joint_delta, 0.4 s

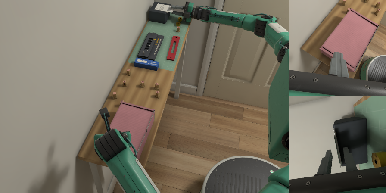R joints 32 72 -38 53 18 27 -30, 681 -809 75, 100 -4 0, 0 0 -100, 26. L joints 74 53 -57 94 -79 74 -30, 665 248 174, 25 -59 -77, -92 -39 0, 0. Torso joints 495. Base. Camera 412 739 975, 19 -65 -74, -96 -28 0

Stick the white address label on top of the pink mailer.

R499501500502500499500474 L500500500500500500500501
